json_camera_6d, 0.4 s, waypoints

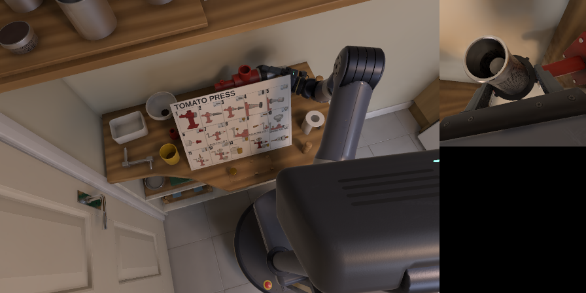R 174 -276 1002, -92 -33 23, 8 43 90, 76. Base. Camera 974, -7 -40 -91
{"arm": {"position": [0.174, -0.276, 1.002], "rotation": [0.394, -0.844, 0.365, 0.076, 0.425, 0.902], "gripper": 0.076}, "base": [0.000, 0.000, 0.000]}

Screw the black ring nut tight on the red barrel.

{"arm": {"position": [0.172, -0.278, 0.998], "rotation": [0.465, -0.493, 0.735, 0.214, 0.868, 0.447], "gripper": 0.066}, "base": [0.000, 0.000, 0.000]}
